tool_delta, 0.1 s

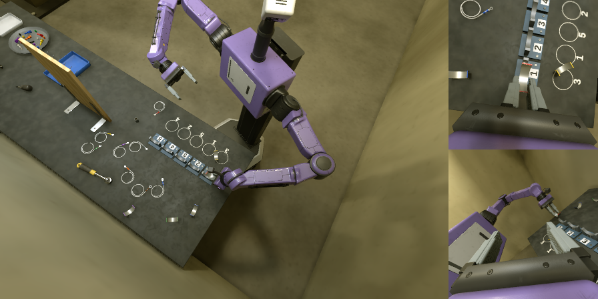R -106 822 619, 68 11 -72, -69 42 -59, 94. L 34 1032 264, -40 88 26, 54 0 84, 19. Base. Camera 1132, 7 93 37, 100 -8 0

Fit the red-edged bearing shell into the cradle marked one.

R500500500 L505501525501501499492 B500500500
